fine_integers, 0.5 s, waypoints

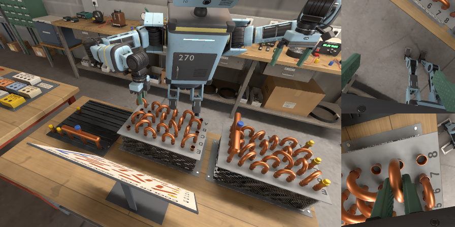R 397 -300 215, 0 0 -100, -93 37 0, 14. L 409 332 440, 0 0 -100, 0 -100 0, 110. Base. Camera 1027 -200 705, -74 6 -67, 4 100 5
39686,-30024,21505,-17599,25988,-9,1446,40949,33170,43977,-31383,-14,40,11000,0,0,0

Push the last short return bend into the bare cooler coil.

40181,-28322,19848,-17739,25894,53,46,40932,33126,43950,-31421,-30,1,11000,-15,-15,-1
